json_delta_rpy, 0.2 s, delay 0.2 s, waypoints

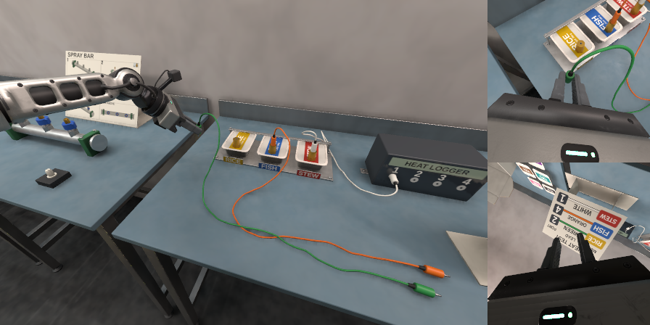R 123 -503 342, 81 -40 -42, 3 75 -66, 32. L 591 318 138, 55 -42 -72, -72 -68 -15, 14. Base. Head 17 38. Camera 123 25 422, 75 23 -61, 29 -96 0

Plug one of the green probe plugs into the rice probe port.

{"right": {"position": {"x": 0.4, "y": 0.3, "z": 0.1}}, "left": {"position": {"x": 21.5, "y": -49.9, "z": 2.0}, "rotation": {"roll": -10.7, "pitch": 0.7, "yaw": 3.3}, "grip": 0.00}, "base": {"forward": -0.1, "left": 0.0, "turn_left": 0.0}}
